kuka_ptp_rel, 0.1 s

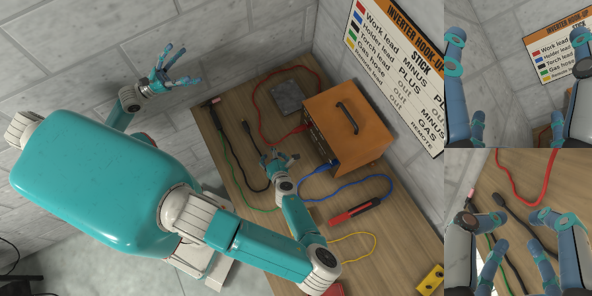R joints 1 70 -51 112 -31 -6 -93, 361 -306 115, 65 52 -55, -50 -25 -83, 36, tips 0 -25 123, 24 0 123, 0 24 123, -24 0 123. L joints 11 5 -34 130 9 -28 113, 410 -9 480, 69 -66 30, -73 -61 31, 126, tips 0 73 123, 73 0 123, 0 -73 123, -73 0 123. Torso joints 663. Base. Camera -10 -503 1291, 25 30 -92, 45 -88 -17

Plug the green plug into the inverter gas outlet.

R: PTP_REL {A1 1.72, A2 -0.34, A3 -1.82, A4 -1.69, A5 -3.25, A6 1.00, A7 -3.29}
